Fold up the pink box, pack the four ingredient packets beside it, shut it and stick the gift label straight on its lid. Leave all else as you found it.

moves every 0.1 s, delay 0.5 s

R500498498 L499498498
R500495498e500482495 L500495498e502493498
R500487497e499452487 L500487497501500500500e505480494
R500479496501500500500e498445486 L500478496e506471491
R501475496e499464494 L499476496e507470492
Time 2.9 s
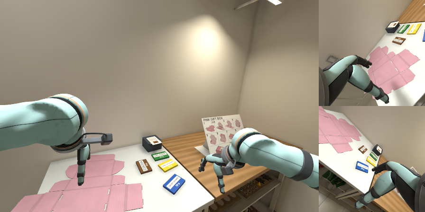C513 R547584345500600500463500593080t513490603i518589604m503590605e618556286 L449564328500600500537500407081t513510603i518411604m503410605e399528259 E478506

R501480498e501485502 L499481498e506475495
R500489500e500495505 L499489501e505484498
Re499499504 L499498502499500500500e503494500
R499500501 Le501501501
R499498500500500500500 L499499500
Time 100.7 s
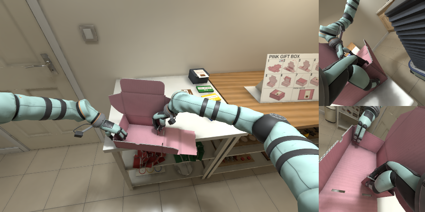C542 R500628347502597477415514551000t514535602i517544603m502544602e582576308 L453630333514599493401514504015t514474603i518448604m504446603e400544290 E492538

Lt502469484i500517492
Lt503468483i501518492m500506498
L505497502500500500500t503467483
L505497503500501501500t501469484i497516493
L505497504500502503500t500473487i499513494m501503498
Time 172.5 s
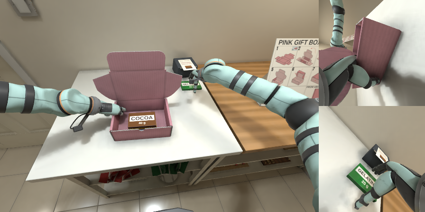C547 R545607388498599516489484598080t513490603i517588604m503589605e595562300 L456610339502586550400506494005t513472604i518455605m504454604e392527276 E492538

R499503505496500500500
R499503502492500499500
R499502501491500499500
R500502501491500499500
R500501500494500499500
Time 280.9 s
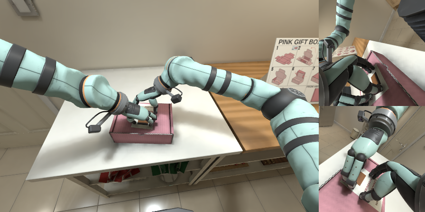C547 R487594326493598484401495511045t513507604i518565605m504565605e581561307 L485594316505596527400504504044t511490604i518433605m503433605e414504278 E492538

Rt500503500i500499500m500499500 Lt516497499
Rt501519496i499488497m500494498
Rt500503500i500498500m500498500
Rt500502500i500499500m500499500 Lt516497500
Rt500506499i500496500m500497500
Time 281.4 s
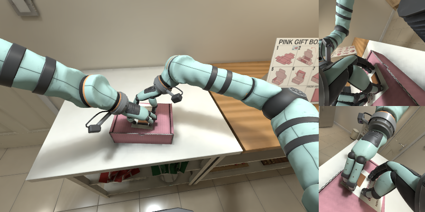C547 R487593326493598483401495511028t513517604i518557605m504559605e581560307 L485594316504596527400503504044t512489605i518433605m503433605e414504278 E492538

Rt499501501i500498501m500497501 Lt516496500
R500500499m500496501
Rt500500501i500499500m500499500
Rt502517495i500488496m500494498
Rt500502499i500498499m500498499
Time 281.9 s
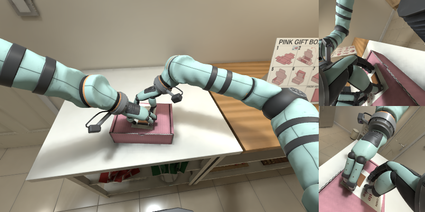C547 R487593326493598483401495511019t513523603i518554605m504557605e581560307 L485594316504596527400503504044t512489604i517432605m503433605e414504278 E492538

Rt501512496i500493498m500495499
R500500500t499492502i500507502m500502501 Lt516496499
R500502500t499495502i500503502m500500501
R499503499t500496502i500502501
R500502500t501511496i499491497m500495498
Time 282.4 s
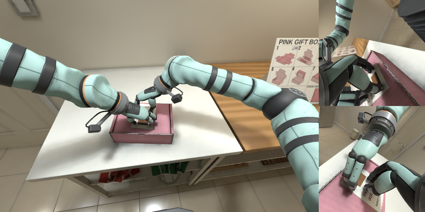C547 R487593326493598483401495511002t514533602i518546603m504551604e581561307 L485594316504596527400503504044t513489605i517432605m503433605e414504278 E492538

R501502506t503526488i499482492m500491497
R502502513t504528486i499482491m500490496
R502500516t503518491i500487494m500494498
R502499517t500489504i501505502m500506504
R502499517i501506502m500507504
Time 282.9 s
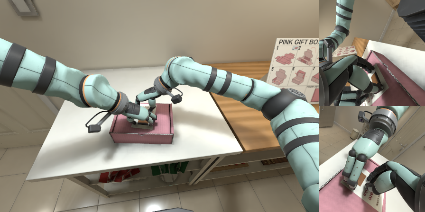C547 R487594326493598483401495511006t513530604i518549605m504549604e581561307 L485594316504596527400503504043t513489604i517432605m503433605e414504278 E492538

R502499515i503505502 Lt514497500
R501500509i502503501m500507503
Rm500506503
Rm500506503 Lt513497500
R500502500i500499500m500506503
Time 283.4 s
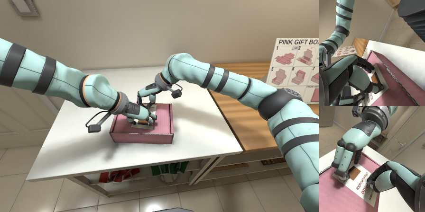C547 R488594334493598483401495511000t512537602i516546604m503543602e578561308 L485594316504596527400503504043t514488604i517432605m503433605e414504278 E492538

R500499500t500495501i500502500m500510503 L499504498t513499500i500498500m500498500
R502486499m499511503 L496488498
R505471498t500497500m499510502 L492472498t512501500i500498500m500497500
R515468494t500497500i499503500m500503500 L483467497t497504500i500497500m500496500
R525473490t500499500m500498499 L474474496t489504500i500498500m500498500e474495480
R532478489t500496500i500505500m500500499 L469480498t488507500i500495500m500495500
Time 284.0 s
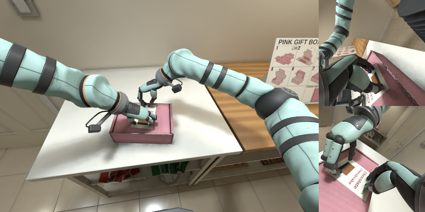C547 R488594338493598483401495511006t513530604i518550606m504547604e577561309 L485594316504596527400503504044t514489605i517432605m503433605e414504278 E492538

R535482490t500498500i500502500m500498499 L467483499t492504500i500498500m500498500
R537484490t500494500i500506500m500504499 L467484499t496507500i500494500m500494500
R537484490t500499500i500501500m500500499e528487484 L467483499t499503500i500498500m500498500
R537483489t500494500i500506500m500506500 L468483499t499506500i500494500m500494500
R536482488t500499500i500501500m500501500 L468483498m500496500e478509482
